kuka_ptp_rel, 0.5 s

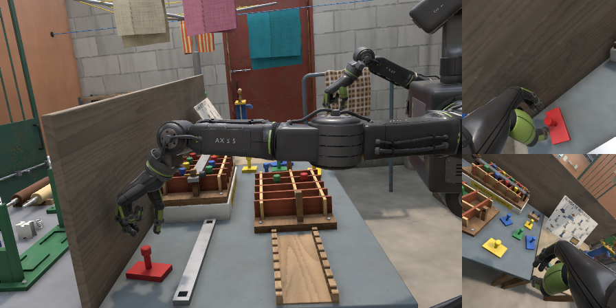R joints 98 109 -62 123 -82 85 -164, 303 -451 214, 0 0 -100, 100 0 0, 15, tips 15 32 124, 24 62 126, 6 62 126, -10 40 66, -22 39 60. L joints 96 36 -94 41 85 -58 14, 705 383 108, -1 0 -100, -99 -12 1, 35, tips 15 -22 125, 24 -71 126, 6 -72 126, -10 -40 66, -22 -39 59. Torso joints 281. Base. Camera 304 1047 436, 27 -93 -24, -96 -26 -9

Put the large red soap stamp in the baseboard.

R: GRIP(15.2)
L: PTP_REL {A1 -1.39, A2 -0.77, A3 0.95, A4 -3.05, A5 1.07, A6 0.95, A7 -3.14}
L: GRIP(34.9)
